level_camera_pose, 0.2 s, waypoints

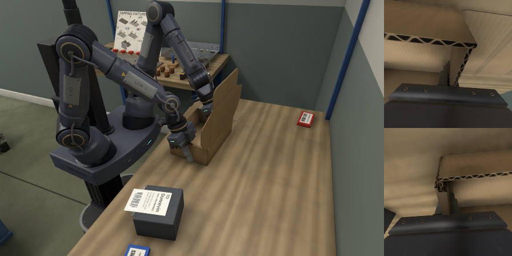R -20 613 694, 31 94 -17, 48 0 88, 9. L 112 611 889, 43 87 -23, 47 0 88, 2. Base. Camera 1471, -2 57 82, 100 3 0
R495653424531594483548500588009 L528653472543587477547500588002 B500500500

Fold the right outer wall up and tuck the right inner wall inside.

R495658423533593482547501588008 L528653472543587477547500588000
